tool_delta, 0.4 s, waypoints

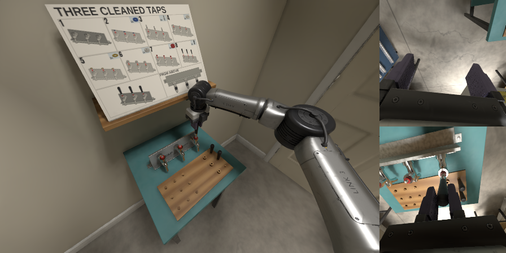R 32 415 445, -4 100 5, 80 0 60, 21. L -398 250 -10, 0 100 0, 95 0 32, 94. Base. Head -19 44. Camera 1425, 0 69 72, 100 0 0

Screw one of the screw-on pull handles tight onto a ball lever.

R500500504500500500479 L500500500 B500500501
